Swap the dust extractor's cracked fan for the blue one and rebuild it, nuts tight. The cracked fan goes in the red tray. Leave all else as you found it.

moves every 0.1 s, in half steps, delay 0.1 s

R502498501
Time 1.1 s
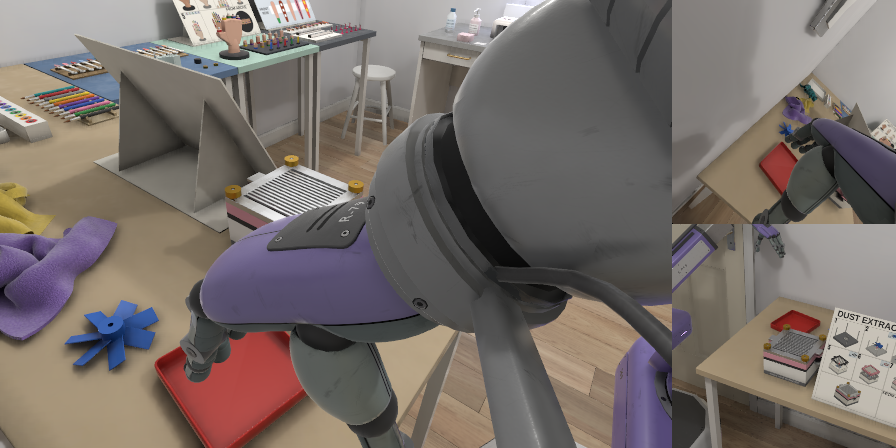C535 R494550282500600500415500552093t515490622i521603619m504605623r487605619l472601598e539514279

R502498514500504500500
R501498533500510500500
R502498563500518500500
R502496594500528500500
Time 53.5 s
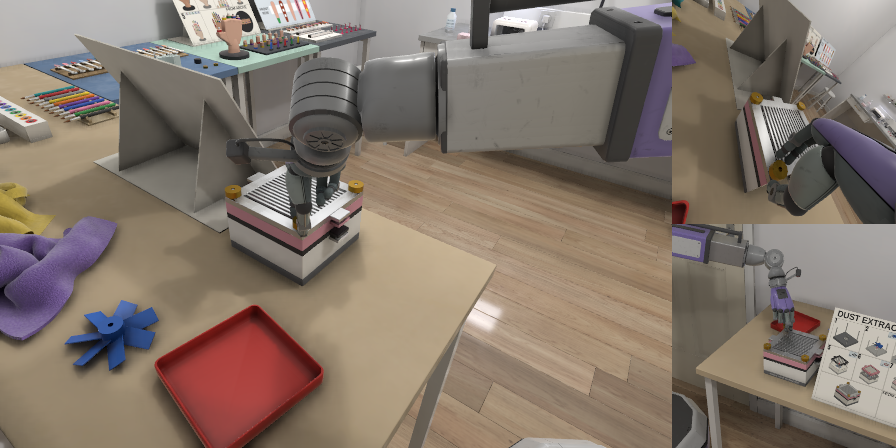C535 R491583372499600499497501600031t515525622i523571623m506571623r491531578l482533570e521528340

R500498500501612497500
R500500500501612497500
R501500502499612498500
R501498502498598497500
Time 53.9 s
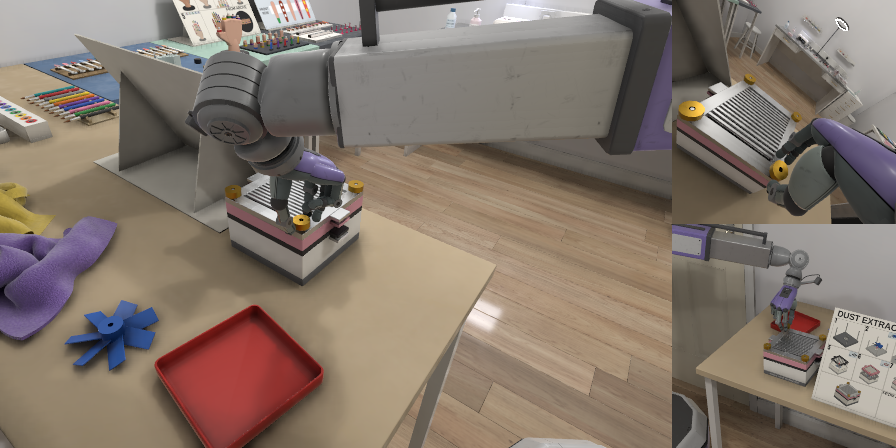C535 R491583372499600501576501564031t515525622i523571623m506571623r491531578l481533571e495529348

R503496501498558497500
Rl501500500
hold
hold
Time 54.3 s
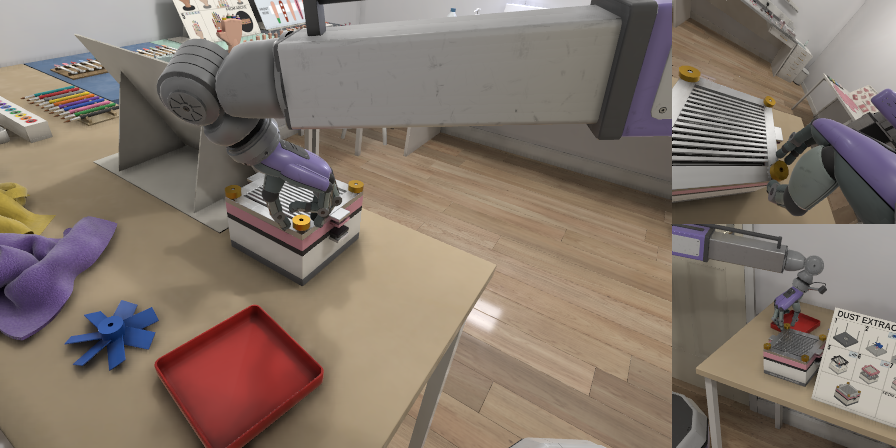C535 R491583372500600500594500534031t515525622i523571623m506571623r491531578l482532570e490529353

Rt500502500i500496500m500498500
Rt500505500i500494500m500496500
Ri500494500
Rt499504500i500493499m500496500
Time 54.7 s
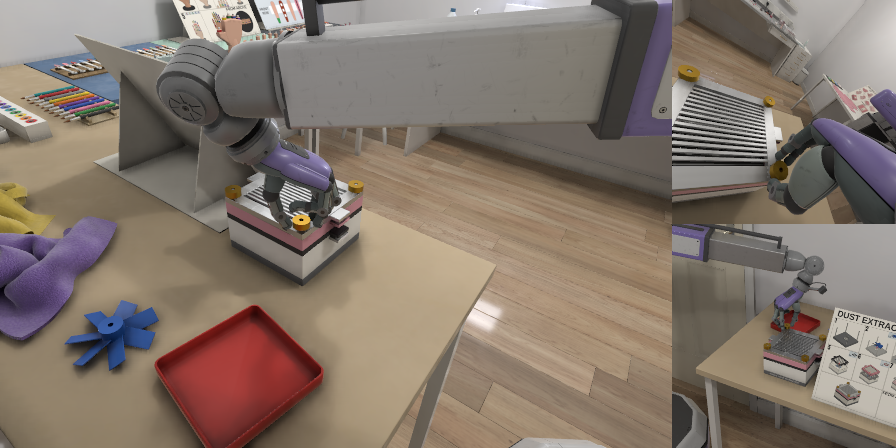C535 R491583372500600500594500534025t515528622i523566623m506568623r491531578l482532570e490529353

Rt500499500i500494499m500496500
Ri500499500m500496500
Rt500499500m500496500
Rm500496500
Rt500502500i500498500m500499500
Rt500509498i499495499m500497499r500500498l501500499
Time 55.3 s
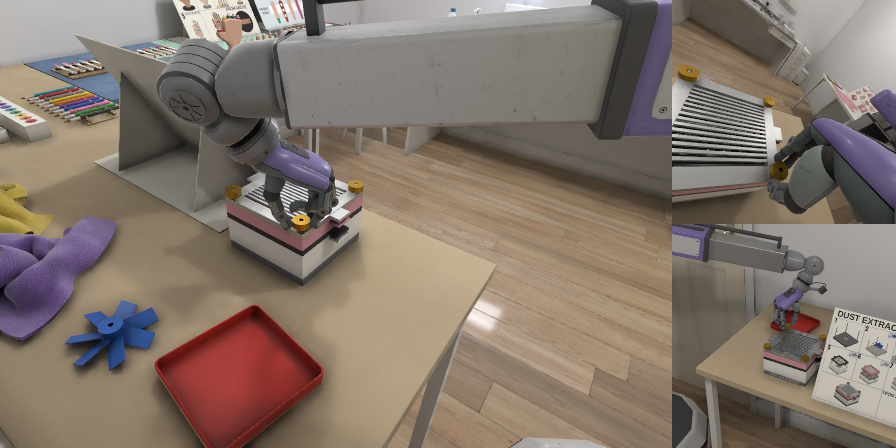C535 R491583372500600500594500534021t515527622i524564623m506563623r491531578l482532570e490529353

Rt501511497i499494499m500496498r500499496l501499496
Rt501511497i499494499m500495498l502499496
R501498502500488500500t501512496i499492498m499494497r500499496l502499496
R501498502500448500500t502514495m499493497r500499496l502499496
R503498501500412500500i499491498r500499496l501499496
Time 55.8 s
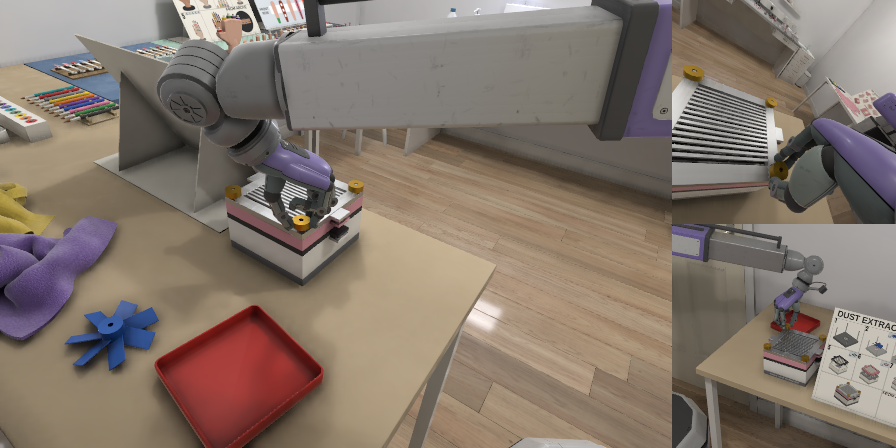C535 R491583372500600500591500542018t515530622i524563623m506563623r491530575l483531565e491529353

R503498501501396502500t502516495i499490498m500492497r500499496l501499496
R503498501501392502500t501518493i498488497m500491496r500499496l500500496
R503498501501390502500t501519493r500499496
R502498499500390500500r500499496l500500498
